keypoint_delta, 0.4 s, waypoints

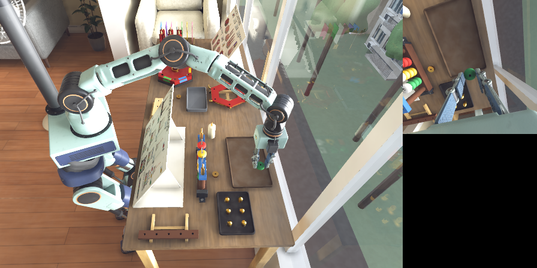R 244 788 546, 0 100 0, 100 0 3, 33. Base. Camera 921, 2 75 66, 100 -2 0

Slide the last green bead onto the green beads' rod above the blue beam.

R356428495505499500493500499 B500500500
